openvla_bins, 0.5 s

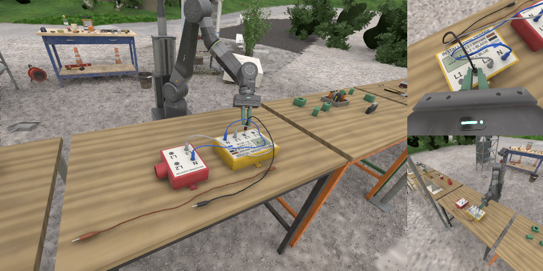R 183 -52 808, -4 100 -7, -100 -4 -6, 11. Base. Camera 506, 6 -83 -56

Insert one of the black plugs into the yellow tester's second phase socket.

127 133 132 128 128 128 0 128 128 128
